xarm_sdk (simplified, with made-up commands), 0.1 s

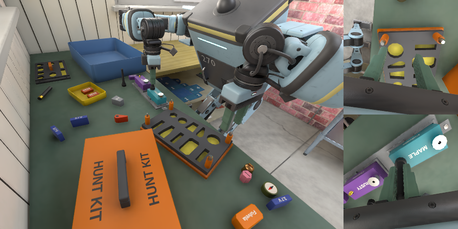R 415 -81 88, 0 0 -100, 35 94 0, 10. L 384 323 136, 0 0 -100, 100 0 0, 45. Base. Camera 726 498 419, -47 -63 -62, -83 55 7
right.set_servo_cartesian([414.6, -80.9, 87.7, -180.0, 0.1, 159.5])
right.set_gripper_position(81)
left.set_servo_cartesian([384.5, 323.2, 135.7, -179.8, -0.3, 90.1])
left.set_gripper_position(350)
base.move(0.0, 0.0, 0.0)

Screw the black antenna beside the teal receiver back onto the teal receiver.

right.set_servo_cartesian([414.5, -81.0, 88.0, -180.0, 0.1, 133.5])
right.set_gripper_position(3)
left.set_servo_cartesian([384.5, 323.3, 136.0, -179.8, -0.3, 90.1])
base.move(0.0, 0.1, 0.0)
